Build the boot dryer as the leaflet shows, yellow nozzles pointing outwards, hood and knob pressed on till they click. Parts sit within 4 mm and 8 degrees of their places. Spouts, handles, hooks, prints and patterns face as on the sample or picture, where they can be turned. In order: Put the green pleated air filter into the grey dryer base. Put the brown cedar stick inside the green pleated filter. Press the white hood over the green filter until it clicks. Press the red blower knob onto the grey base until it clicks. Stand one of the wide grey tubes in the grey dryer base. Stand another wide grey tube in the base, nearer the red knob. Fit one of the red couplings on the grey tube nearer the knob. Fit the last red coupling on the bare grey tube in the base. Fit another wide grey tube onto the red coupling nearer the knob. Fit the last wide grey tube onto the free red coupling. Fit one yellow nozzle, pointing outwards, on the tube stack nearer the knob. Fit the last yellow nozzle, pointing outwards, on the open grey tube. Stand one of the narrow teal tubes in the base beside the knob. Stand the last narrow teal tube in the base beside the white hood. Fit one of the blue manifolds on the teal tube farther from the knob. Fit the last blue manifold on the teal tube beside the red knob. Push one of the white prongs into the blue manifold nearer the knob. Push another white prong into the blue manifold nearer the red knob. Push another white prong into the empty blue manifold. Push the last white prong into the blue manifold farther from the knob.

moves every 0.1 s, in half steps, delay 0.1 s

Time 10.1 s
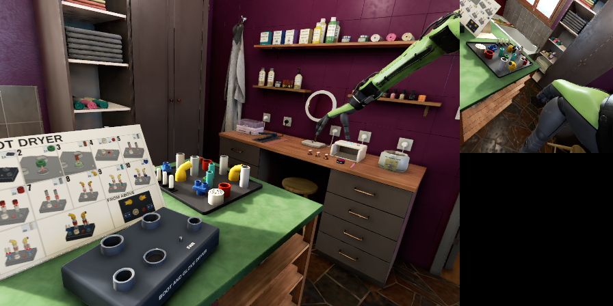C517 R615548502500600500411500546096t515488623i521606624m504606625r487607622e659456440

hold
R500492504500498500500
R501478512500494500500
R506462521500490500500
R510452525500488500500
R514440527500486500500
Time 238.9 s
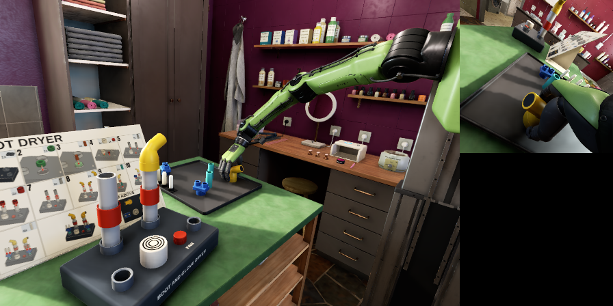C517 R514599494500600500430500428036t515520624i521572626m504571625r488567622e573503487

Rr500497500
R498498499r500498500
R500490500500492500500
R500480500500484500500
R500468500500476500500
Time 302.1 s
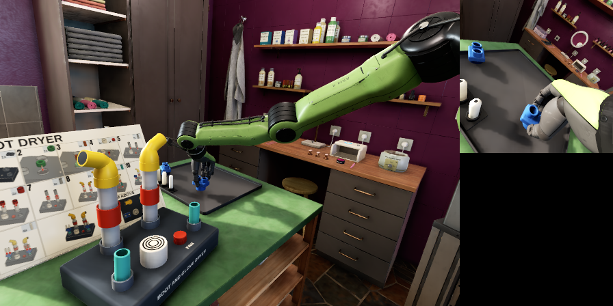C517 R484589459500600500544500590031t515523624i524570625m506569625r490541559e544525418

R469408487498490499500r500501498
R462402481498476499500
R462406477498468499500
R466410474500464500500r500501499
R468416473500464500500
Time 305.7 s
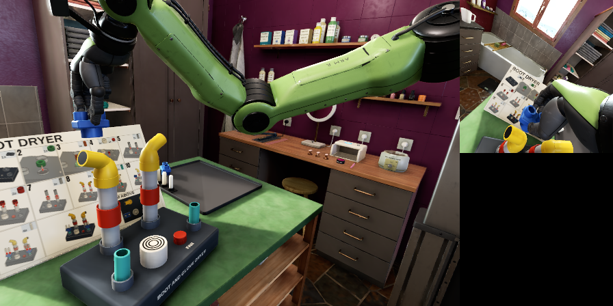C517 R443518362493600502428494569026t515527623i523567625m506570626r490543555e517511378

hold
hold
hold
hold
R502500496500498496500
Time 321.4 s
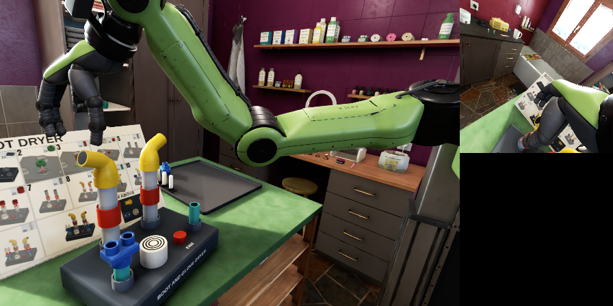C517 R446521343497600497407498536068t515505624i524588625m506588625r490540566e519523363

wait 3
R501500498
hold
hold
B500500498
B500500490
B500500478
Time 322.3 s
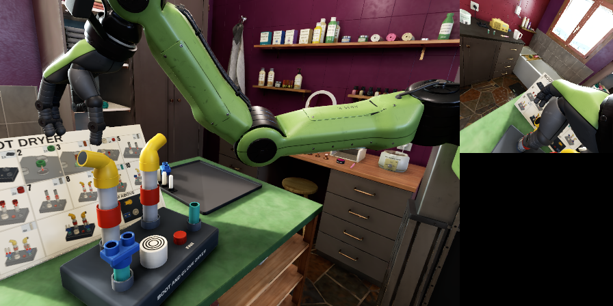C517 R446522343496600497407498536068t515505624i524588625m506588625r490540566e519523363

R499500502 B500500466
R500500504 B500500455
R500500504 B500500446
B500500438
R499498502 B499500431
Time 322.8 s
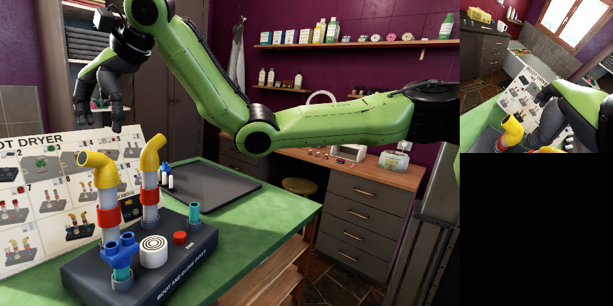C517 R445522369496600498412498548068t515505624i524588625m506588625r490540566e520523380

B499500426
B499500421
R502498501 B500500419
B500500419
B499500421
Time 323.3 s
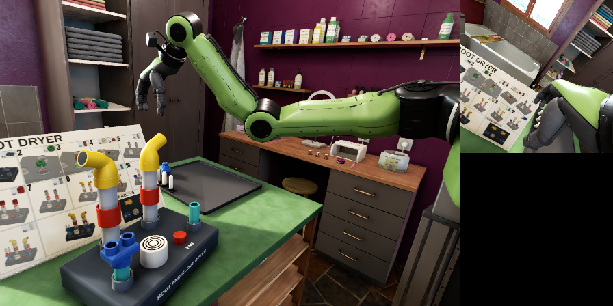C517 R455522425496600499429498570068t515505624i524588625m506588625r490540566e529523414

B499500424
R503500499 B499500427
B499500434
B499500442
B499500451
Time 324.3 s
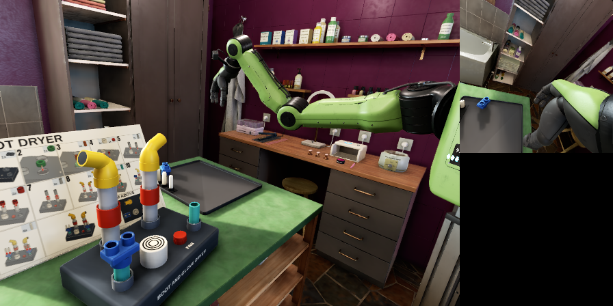C517 R496522495496600500462498593068t515505624i524588625m506588625r490540566e560523456

B524500502
B540500505
B552500507
B558501506
B558501506
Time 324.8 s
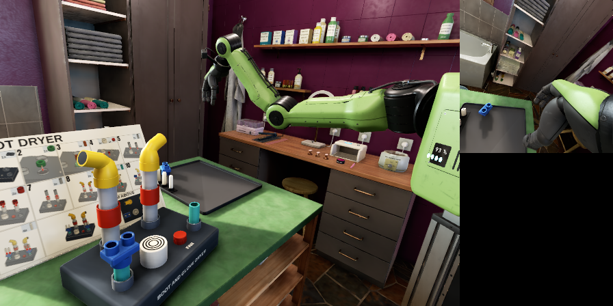C517 R483521495495600500464498593068t515505624i524588625m506588625r490540566e546523455

B553501505
B545501504
B532501504
B516501503
hold
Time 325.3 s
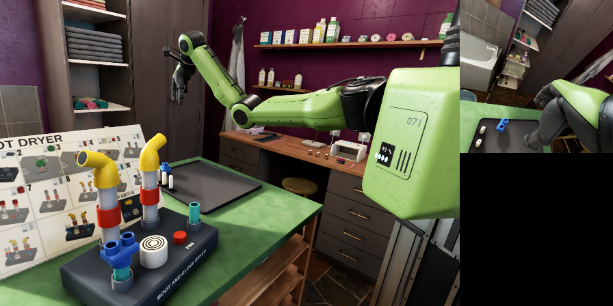C517 R456522489496600501463498593068t515505624i524588625m506588625r490540566e520523450

hold
hold
hold
hold
hold
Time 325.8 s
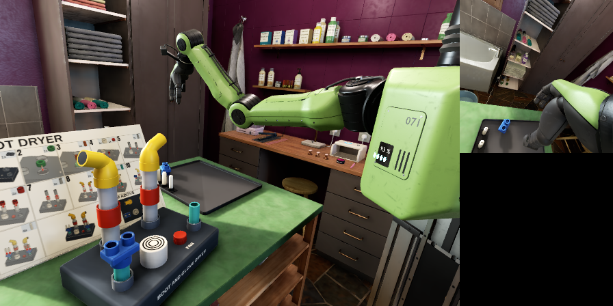C517 R455522488495600501463498593068t515505624i524588625m506588625r490540566e519523449

hold
hold
hold
hold
R500502500
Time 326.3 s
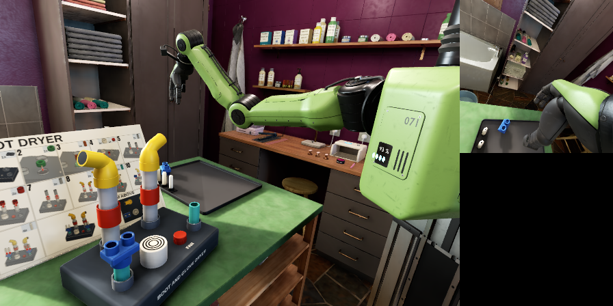C517 R455522489495600501463498593068t515505624i524588625m506588625r490540566e519523449

R501510498e500512500
R501526498e500528500
R500542500e500542500
R500554500e502550501
R502554501e502550501
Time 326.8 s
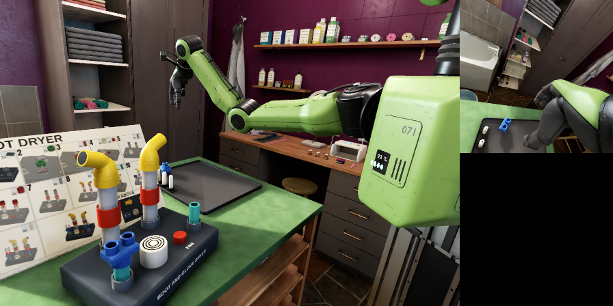C517 R455527489496600501463498593068t515505624i524588625m506588625r490540566e519528449

R503552499e502548501
R503546499e500546500
R501544498e500544500
R500540500e500542500
R500530500e498534499
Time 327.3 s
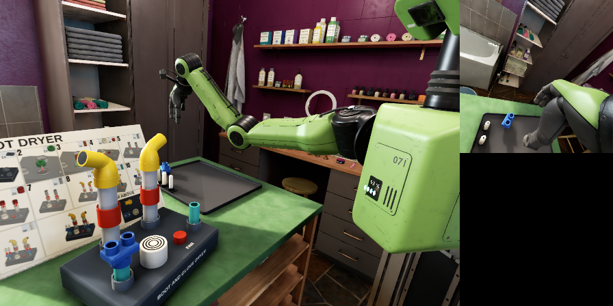C517 R455540489496600501463498593068t515505624i524588625m506588625r490540566e519541449

Re500518500
hold
hold
hold
hold
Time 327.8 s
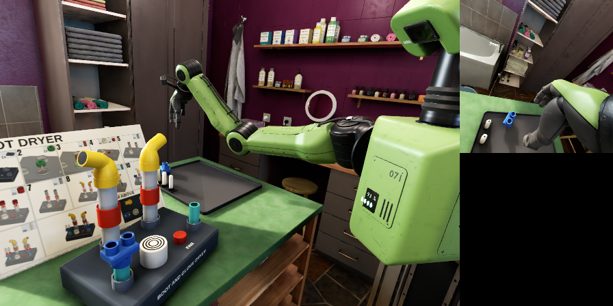C517 R455544489495600501463498593068t515505624i524588625m506588625r490540566e519546449

R496516505500498496500
R491532509499494493500
R481550515499496493500
R471564523
R464578529501498498500
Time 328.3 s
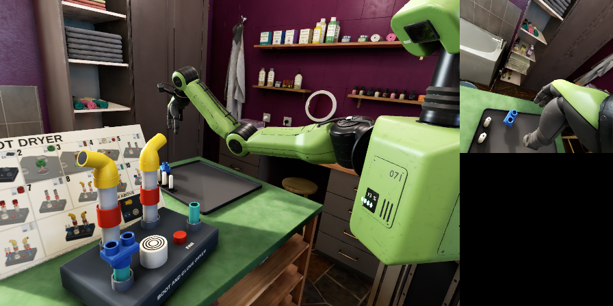C517 R453552491500600500461500592068t515505624i524588625m506588625r490540566e519547449

R464588529
R464592527500498500500
R469590527499496502500
R476580522
R484568514
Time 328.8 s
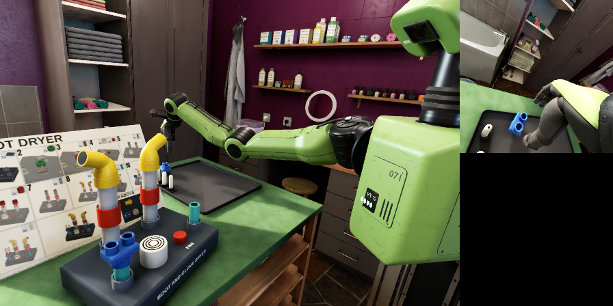C517 R444575499501600499458501591068t515505624i524588625m506588625r490540566e518550446

R490554506
R496538503502502501500
R500520500
hold
hold
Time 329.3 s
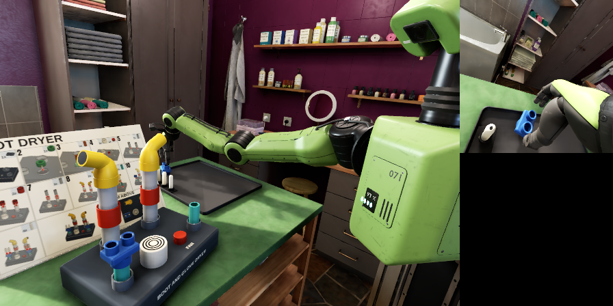C517 R442586500500600500459500591068t515505624i524588625m506588625r490540566e518552445

hold
R500500500
R500502500
R500516500500502500500
R500532500
R500538500500502500500
R500536500500502500500
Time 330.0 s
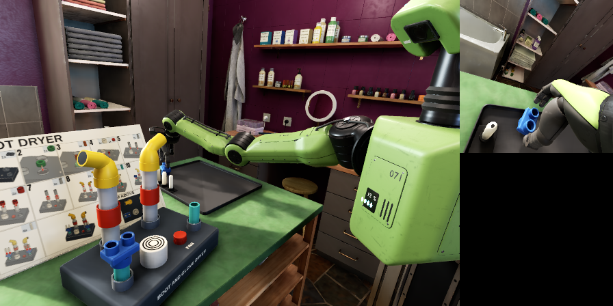C517 R442590500500600500460500592068t515505624i524588625m506588625r490540566e518554445

R501528498
R501520498
R500510500
hold
hold
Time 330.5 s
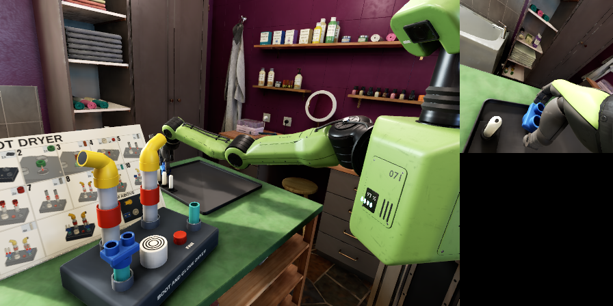C517 R442596501500600500461500592068t515505624i524588625m506588625r490540566e518556444

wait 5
R501498498t500507500i500494500m500495500
hold
Ri500494500m500495500
R501500498t500505500i500495500m500495500
Rt500504500i500495500m500495500
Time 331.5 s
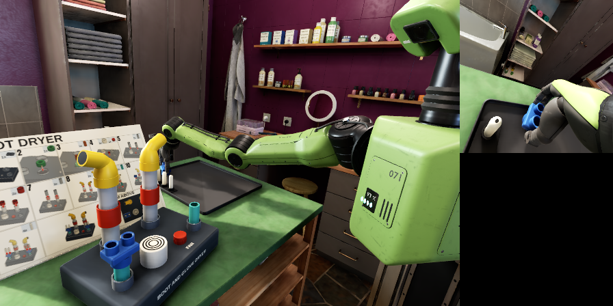C517 R442596500500600500461500592056t515512624i524582625m506583625r490540566e518556444

Rt500504500i500495500m500495500
Rt500499500i500501500m500498500
Rt501509499i500497500m500496499r500500499
Rt501519497i499492499m500492498r500500497
Rt502527495i499487498m500489497
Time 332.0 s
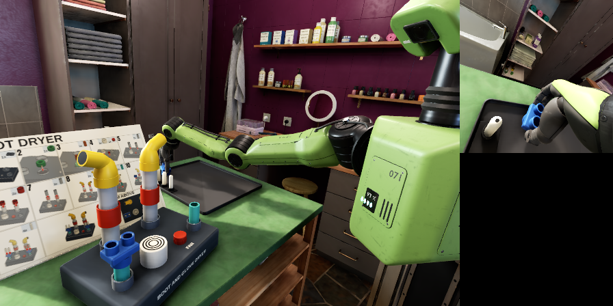C517 R442596500500600500461500592050t515514624i524579625m506579625r490540565e518556444

Rt502525495r500500497
Rt502526495i499486498m500487497r500500497
R500494500
R500476500r500500497
R500452500502498501500m499487497
R497432501507494504500r500501497
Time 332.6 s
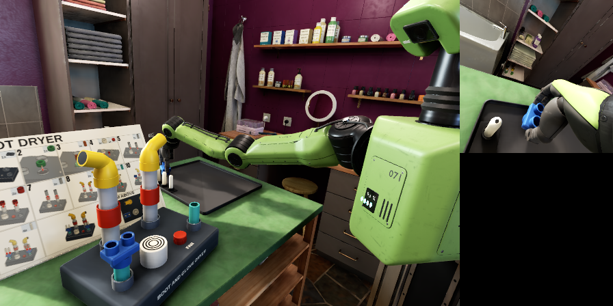C517 R442594500500600500460500592048t515515624i524578625m507579625r490540560e518555445

R494422504512492508500
R490432506521490512500
R488446505525490517500r500501498
R487458500529488519500
R488462497528488520500
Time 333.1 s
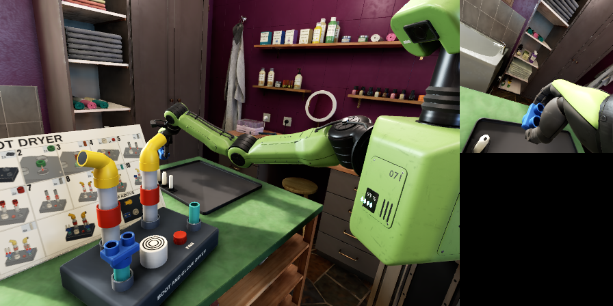C517 R440577502491599514455484588048t515515624i524578625m506579625r490542557e521556448

R491464491528486520500
R493466488526486519500
R495466484525484521500
R494468479523482520500
R494466475523480520500
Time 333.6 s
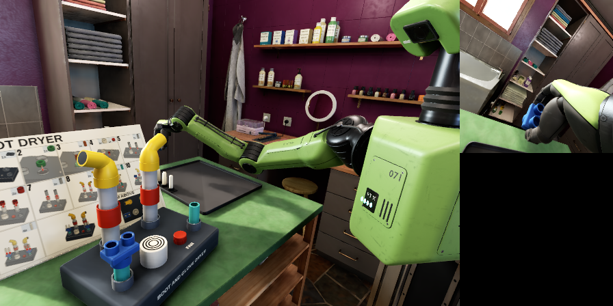C517 R437567500471589535450455574048t515515624i524578625m506579625r490542556e532564454

R496466471522478520500
R498466468520478519500
R499464466520476519500
R500462464518474518500
R501460462517472515500
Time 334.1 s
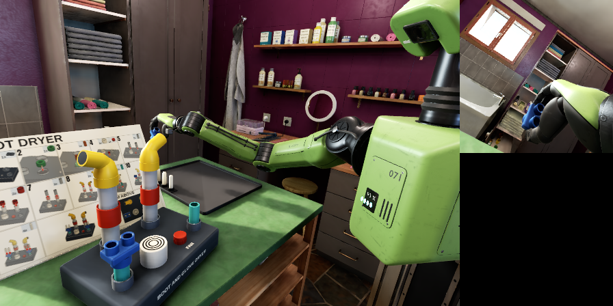C517 R435557493448574543447433552048t515515624i524578625m506579625r490542556e544563462

R501458458518470513500
R501456456516470512500
R502456454515468510500
R501452452514468507500
R501450449513466506500
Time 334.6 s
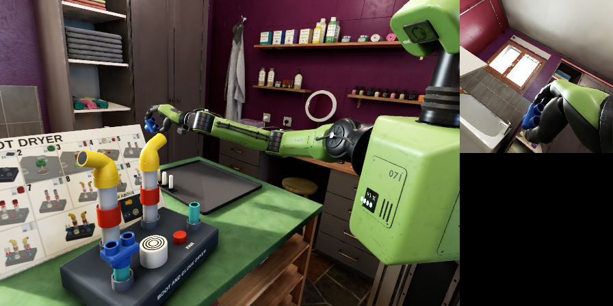C517 R435545482429560537445420525048t515515624i524578625m506579625r490542556e554552471

R500448446512466503500
R500448442512466499500
R500448437513466497500
R500450433511466496500
R500456436509468495500
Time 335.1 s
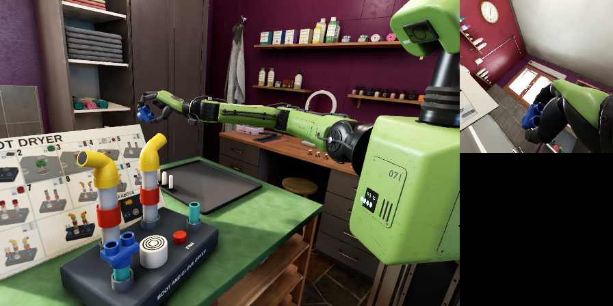C517 R434532467419556520443418498048t515515624i524578625m506578625r490542556e559529475

R501474458506478496500
R501490485
hold
hold
hold
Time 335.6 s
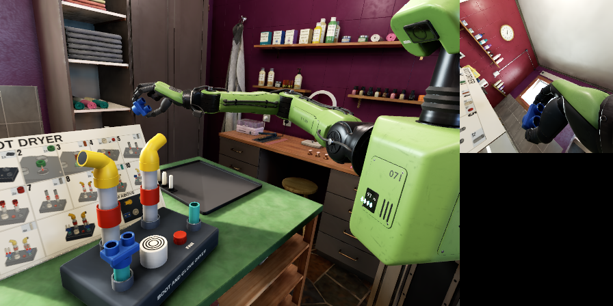C517 R434526457418557510442420485048t515515624i524578625m506578625r490542556e559519475

hold
R502486468504486495500
R507472436507474490500
R514466418508468488500
R518470413509466487500
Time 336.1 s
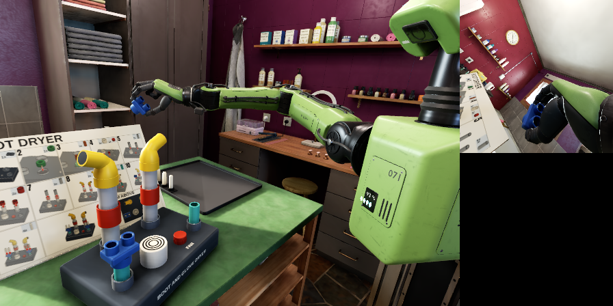C517 R435524451420560504441422478048t515515624i524578625m506578625r490542556e559512473

R522474415510466485500
R527476418510468485500
R532478416510470485500
R540480415511470483500
R546480416511470483500
